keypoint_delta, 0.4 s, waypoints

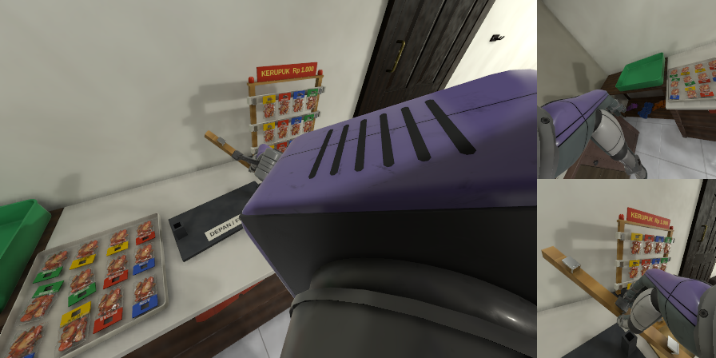R -52 356 493, -44 81 40, 33 -27 91, 15, tips 16 32 124, 22 62 125, 5 61 125, -13 59 122. L -373 135 -294, 0 100 0, 91 0 -41, 96, tips 15 12 123, 21 -106 124, 4 -106 125, -13 -107 122. Base. Head -66 40. Camera 1275, 0 64 77, 100 0 0

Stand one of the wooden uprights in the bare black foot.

R415490417467427574468434542t500527489i499484494m499494497r500495498 L500500500500500500500500500 B500500500 E501500
